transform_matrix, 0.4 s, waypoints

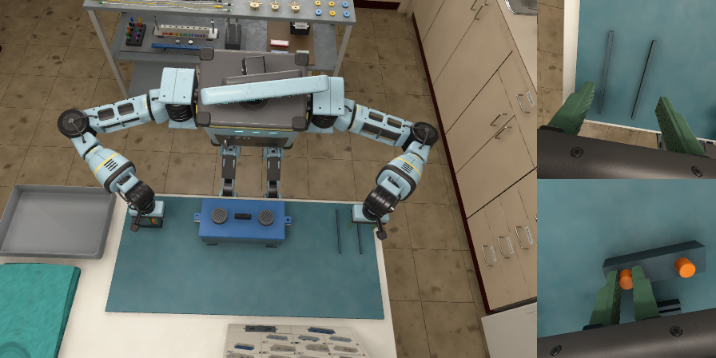R 368 -350 53, 1 0 -100, 1 -100 0, 14. L 406 393 165, 0 -1 -100, -2 -100 1, 68. Base. Camera 892 14 1358, -48 4 -88, -2 100 5
right matrix: 1.000 0.008 0.008 0.368 0.008 -1.000 0.000 -0.350 0.008 0.000 -1.000 0.053; gripper: 0.014
left matrix: 1.000 -0.021 0.003 0.406 -0.021 -1.000 -0.006 0.393 0.003 0.006 -1.000 0.165; gripper: 0.068
base: 0.000 0.000 0.000

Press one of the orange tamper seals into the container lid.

right matrix: 1.000 0.008 0.008 0.369 0.008 -1.000 0.001 -0.339 0.008 -0.001 -1.000 0.098; gripper: 0.007
